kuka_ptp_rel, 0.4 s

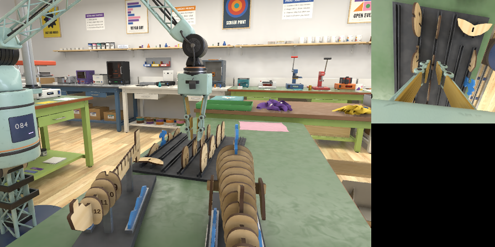R joints -5 57 80 0 43 95, 946 79 102, 0 0 -100, -100 0 0, 22. Torso joints 150. Camera 1202 -857 363, -29 93 -22, 95 30 0

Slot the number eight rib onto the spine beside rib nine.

PTP_REL {A1 -0.14, A2 0.67, A3 0.17, A4 -0.54, A5 -1.25, A6 0.54}
GRIP(0.0)
